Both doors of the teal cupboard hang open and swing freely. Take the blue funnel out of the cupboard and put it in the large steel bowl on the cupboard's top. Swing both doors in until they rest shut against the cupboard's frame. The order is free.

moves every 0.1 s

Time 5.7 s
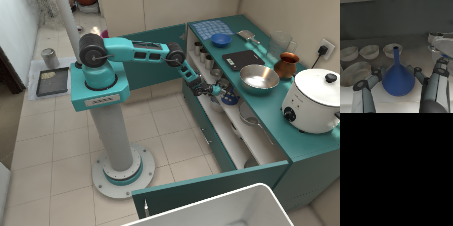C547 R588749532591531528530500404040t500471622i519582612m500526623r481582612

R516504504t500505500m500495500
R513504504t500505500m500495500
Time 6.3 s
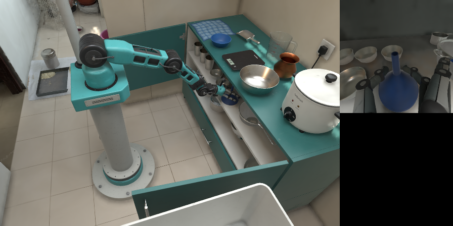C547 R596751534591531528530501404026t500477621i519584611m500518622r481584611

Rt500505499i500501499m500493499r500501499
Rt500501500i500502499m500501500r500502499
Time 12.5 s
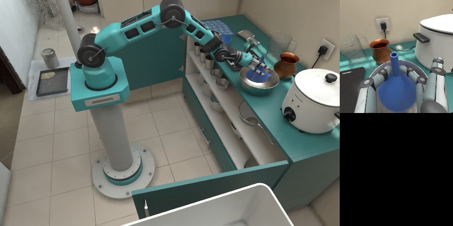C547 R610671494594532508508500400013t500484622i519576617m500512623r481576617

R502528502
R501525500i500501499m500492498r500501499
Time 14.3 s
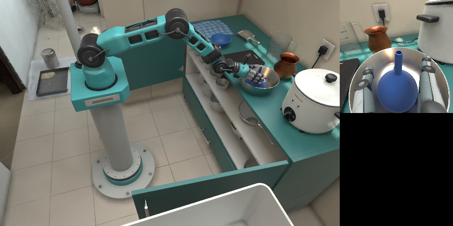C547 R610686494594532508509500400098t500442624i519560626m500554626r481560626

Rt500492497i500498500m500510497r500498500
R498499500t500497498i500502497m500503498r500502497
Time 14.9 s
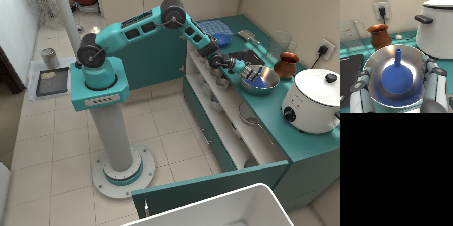C547 R600680493591541508509500400100t500441622i519557623m500556623r481557623

R459475488499501511500t500504500i500496500m500495500r500496500
R459479479499503512500t500504500m500495500r500495500
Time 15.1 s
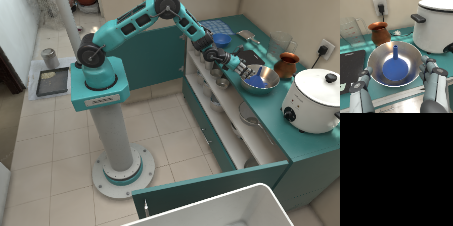C547 R591674490587549507508500400095t500443622i519555624m500553623r481555623

R467487467500504510500i500496500m500495500r500496500
R475495457500505508500t500503500i500496500m500495500r500496500
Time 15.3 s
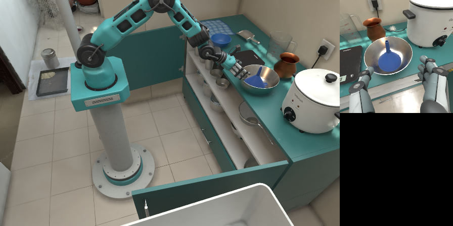C547 R584672482584554504504500400090t500445622i519552624m500550623r481552623

R482504452500506506500i500496500m500495500r500496500
R486507449500507504500t500503500i500496500m500495500r500496500
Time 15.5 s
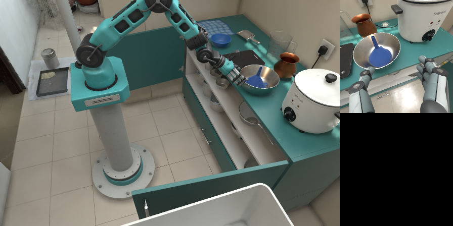C547 R580674471582558500499500400086t500447622i519550624m500547623r481550623

R487509449500507503500t500503499i500496500m500495500r500496500
R486509448500506503500t500503499i500496500m500495500r500496500
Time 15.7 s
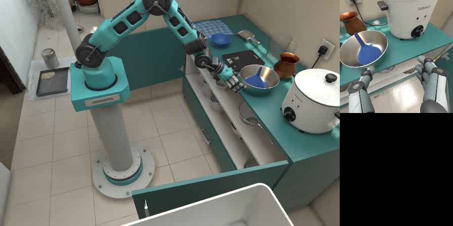C547 R577676459580559495494500400082t500448622i519548624m500545623r481548623

R485509449500506503500t500504499i500496500m500495500r500496500
R484509450500507503500t500504500i500496500m500495500r500496500
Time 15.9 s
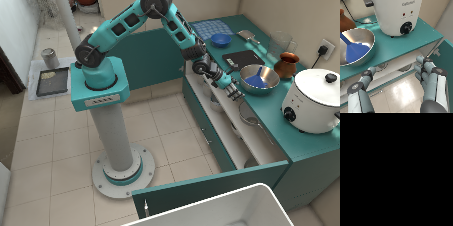C547 R573677448579561492489500401077t500450622i519546623m500542623r481545623

R483509451500507503500t500504500i500496500m500495500r500496500
R482509450500507503500t500504500i500496500m500495500r500496500
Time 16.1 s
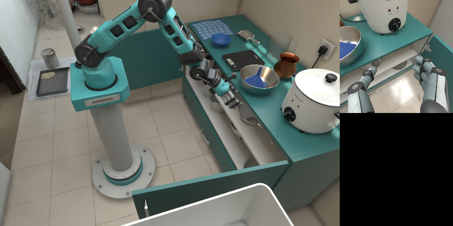C547 R569680437577563488484500401072t500452622i519544623m500539623r481543623

R480508451500507503500t500504500i500496500m500495500r500495500
R479508451500506503500t500505500i500496500m500495500r500495500
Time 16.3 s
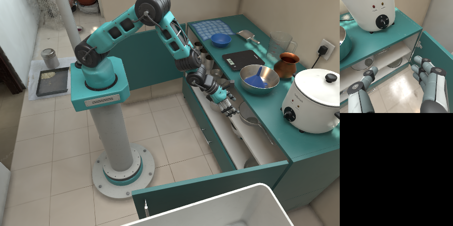C547 R564681426575565484479500402068t500454622i519541623m500537623r481541623

R478508452500506502500t500505500i500496500m500495500r500495500
R477509452501507502500t500505500i500496500m500495500r500495500
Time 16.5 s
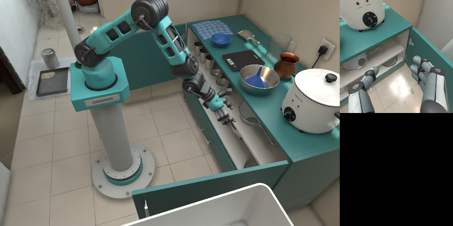C547 R559683415573566481475500403063t500457622i519539623m500534623r481538623

R476509454501507503500t500505500i500495500m500495500r500495500
R475509454501507503500t500505500m500495500r500495500
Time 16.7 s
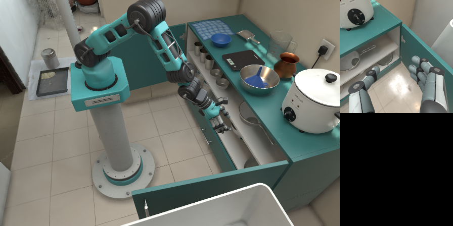C547 R554685405570568477469500405058t500459622i519537623m500531623r481535623

R474508454501506502500i500495500m500495500r500495500
R473508454501506502500t500504500i500495500m500495500r500495500
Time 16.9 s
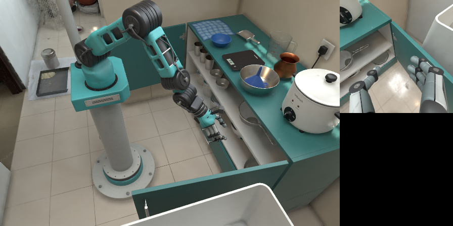C547 R548687395568569475465500406053t500461622i519535623m500529623r481533623

R472508455501507503500t500504500i500495500m500495500r500495500
R471509456501507503500t500505500i500495500m500495500r500495500
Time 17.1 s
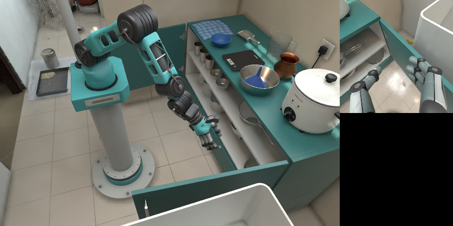C547 R542689385565571472460500408048t500463622i519532623m500526623r481530623

R470509457501506502500t500505500i500495500m500495500r500495500
R469508457501506502500t500505500i500495500m500495500r500495500
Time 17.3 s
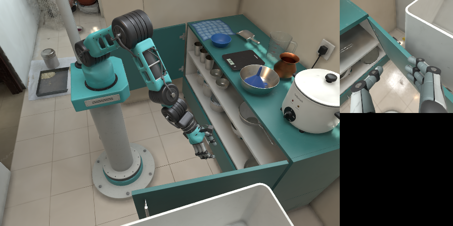C547 R535691375563572470456501410043t500465622i519529623m500523623r481528623

R470510457501506502500t500505500i500495500m500495500r500495500
R472512456500506502500t500505500i500495500m500495500r500495500
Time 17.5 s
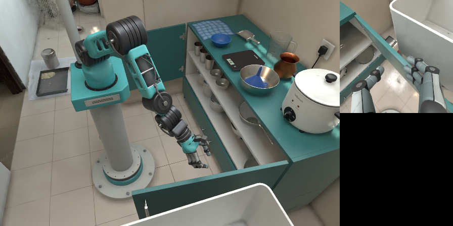C547 R528693365560573467452500412038t500468622i519527623m500521623r481525623

R475514457500504502500t500505500i500494500m500495500r500495500
R479515459501503501500t500505500i500494500m500495500r500495500
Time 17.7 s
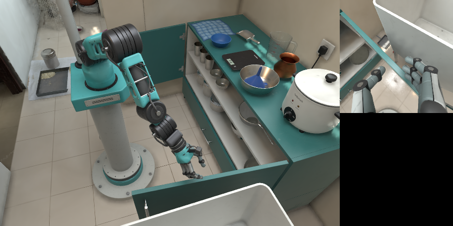C547 R523697356558574466450500414033t500470622i519523623m500518623r481522623

R483515463t500505500i500494500m500495500r500495500
R488515468500501500500t500505500i500494500m500495500r500495500
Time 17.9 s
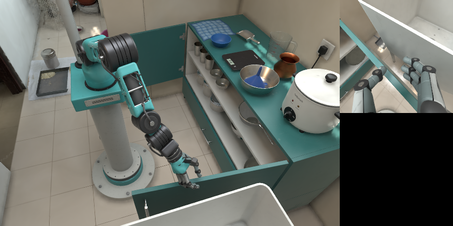C547 R519700348558574466449501414028t500473622i519520623m500515623r481519623

R492511477t500505500i500494500m500495500r500494500
R496507486t500505500i500494500m500495500r500494500
